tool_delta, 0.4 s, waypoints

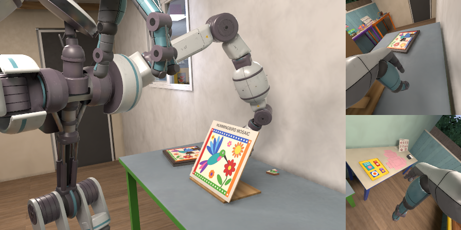R -61 -9 416, 0 100 0, 75 0 -66, 119, tips 21 -14 152, 30 130 154, 6 130 155. L 336 450 1430, 8 98 16, 86 1 -51, 20, tips 21 -30 154, 23 -86 155, 8 -54 93. Base. Camera 538, -1 16 99, 100 6 0

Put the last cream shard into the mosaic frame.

R500500500500500500500t500500500i500500500m500500500 L490599497491495558499t500499499i500500500m500500500 B500500500
